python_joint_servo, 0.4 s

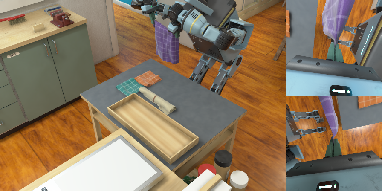R joints 147 48 -70 107 126 -106 -17, 407 -192 1107, -4 24 -97, 100 0 -4, 2. L joints 143 22 -76 92 -47 100 -6, 407 34 1083, -33 -23 -91, -94 0 34, 3. Torso joints 307. Base. Camera 1586 1162 1890, -48 -62 -62, -76 65 -6
right.servo_j([2.560, 0.831, -1.219, 1.869, 2.207, -1.858, -0.295])
right.gripper.move(0.002)
left.servo_j([2.503, 0.387, -1.323, 1.599, -0.819, 1.753, -0.109])
left.gripper.move(0.003)
torso.move(0.307)
base.move(0.000, 0.000, 0.000)

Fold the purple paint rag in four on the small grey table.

right.servo_j([2.518, 0.868, -1.252, 1.930, 2.186, -1.802, -0.306])
right.gripper.move(0.004)
left.servo_j([2.456, 0.406, -1.346, 1.656, -0.856, 1.712, -0.114])
left.gripper.move(0.005)
